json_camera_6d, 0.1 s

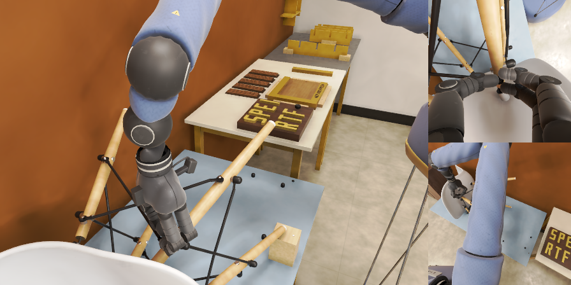R -92 191 674, 5 84 54, 64 39 -66, 0, tips 0 -13 159, 15 7 158, -15 12 160. Base. Camera 889, 0 -86 -51
{"arm": {"position": [-0.092, 0.191, 0.674], "rotation": [0.767, -0.376, 0.520, 0.640, 0.391, -0.662], "gripper": 0.000, "thumb": [0.000, -0.013, 0.159], "index": [0.015, 0.007, 0.158], "middle": [-0.015, 0.012, 0.160]}, "base": [0.000, 0.000, 0.000]}

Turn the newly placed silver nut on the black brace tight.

{"arm": {"position": [-0.090, 0.194, 0.671], "rotation": [0.969, -0.174, 0.173, 0.238, 0.501, -0.832], "gripper": 0.000, "thumb": [0.000, -0.006, 0.155], "index": [0.015, 0.005, 0.157], "middle": [-0.015, 0.005, 0.156]}, "base": [0.000, 0.000, 0.000]}
